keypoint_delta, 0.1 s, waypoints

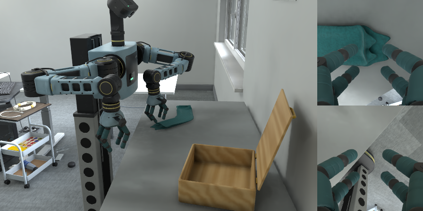R -166 497 1020, 0 100 0, -83 0 -56, 33, tips 19 -25 131, 19 25 131, -19 24 131, -19 -24 131. L -14 583 1505, 10 99 7, -82 12 -56, 32, tips 19 24 131, 19 -24 131, -19 -24 131, -19 24 131. Base. Camera 639, 0 32 95, 100 1 0

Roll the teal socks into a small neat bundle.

R500500500504500502496500497t500499500i500500500m500501500r500500500 L500500500500500500500500500t500500500i500499500m500500500r500500500 B500500499
